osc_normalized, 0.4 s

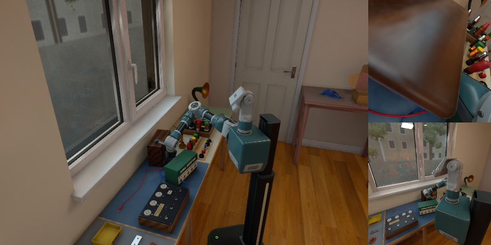R 445 -364 29, 23 8 -97, -34 -93 -16, 0, tips 16 36 106, 19 55 108, 7 45 62, -10 43 56, -22 41 51. Base. Camera 613 1135 1084, -17 -88 -45, -98 20 -1

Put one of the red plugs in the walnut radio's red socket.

[-0.024, 0.007, -0.013, 0.000, 0.000, 0.000, 1.00, 0.000, 0.000, 0.000, 0.000, 0.000, 0.000, 0.000, 0.000, 0.000, 0.000, 0.000, 0.000, 0.000, 0.000, 0.000, 0.002, 0.000, 0.001]
